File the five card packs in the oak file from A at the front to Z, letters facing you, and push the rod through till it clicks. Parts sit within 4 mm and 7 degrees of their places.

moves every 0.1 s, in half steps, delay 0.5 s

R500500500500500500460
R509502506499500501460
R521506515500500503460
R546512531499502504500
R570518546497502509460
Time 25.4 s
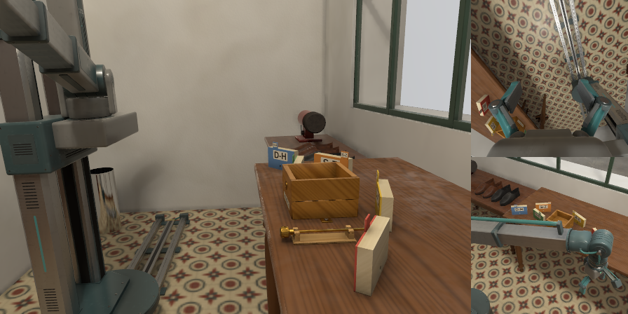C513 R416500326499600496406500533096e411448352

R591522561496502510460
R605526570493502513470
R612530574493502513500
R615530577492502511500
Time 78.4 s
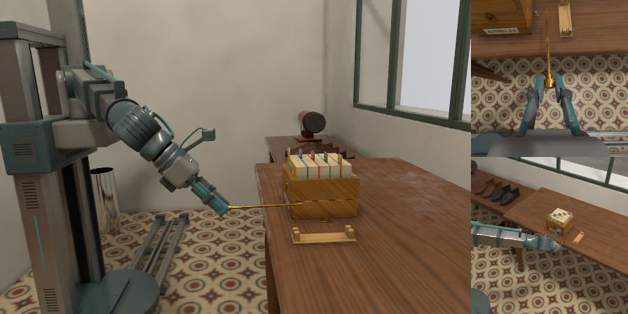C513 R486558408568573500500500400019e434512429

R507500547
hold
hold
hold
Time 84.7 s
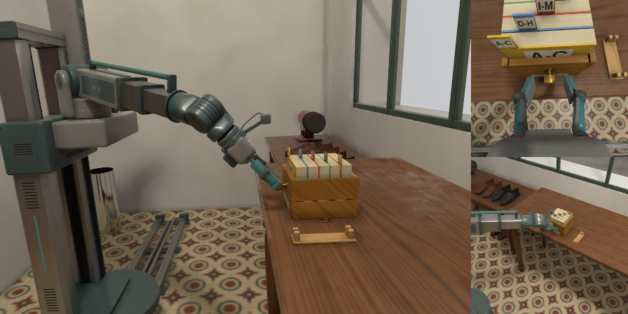C513 R518554438568573499499500400060e461509455

R475462500
R486480500
hold
hold
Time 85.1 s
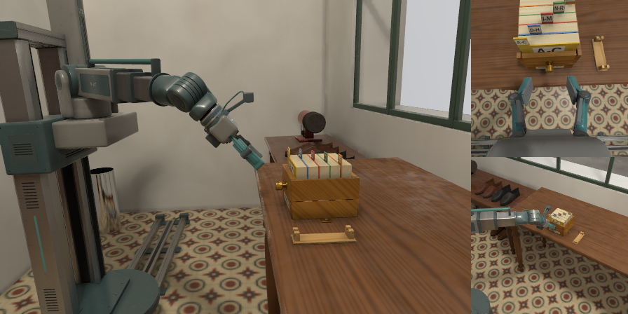C513 R508541438568573499499500400062e452497456

hold
hold
hold
hold
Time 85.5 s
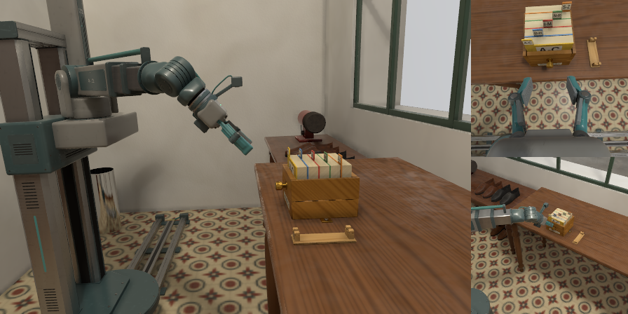C513 R503533438568573499499500400062e447491457

hold
hold
hold
hold
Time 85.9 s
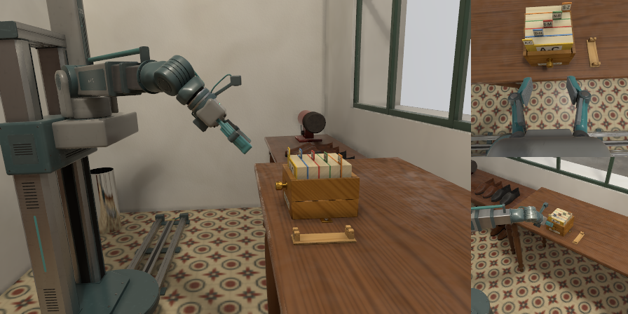C513 R502533438568573499499500400062e446490457

hold
hold
hold
hold
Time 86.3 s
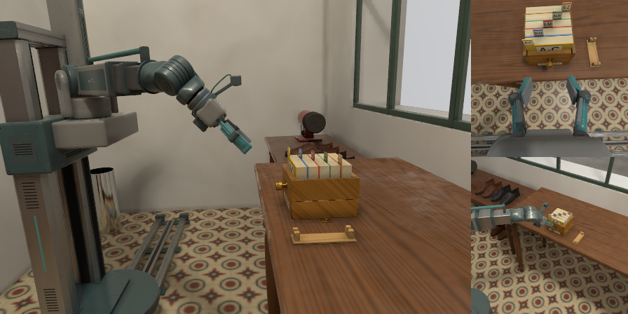C513 R502533438568573499499500400062e446490457

done
